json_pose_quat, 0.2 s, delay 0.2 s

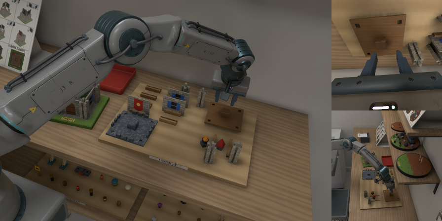R 684 -395 94, 36 3 -93, -9 100 0, 42. Camera -165 -442 685, 75 22 -63, 35 -93 9
{"arm": {"position": [0.684, -0.395, 0.094], "rotation": [0.182, -0.043, 0.982, 0.009], "gripper": 0.042}}

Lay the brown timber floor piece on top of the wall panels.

{"arm": {"position": [0.689, -0.408, 0.076], "rotation": [0.189, -0.042, 0.981, 0.007]}}
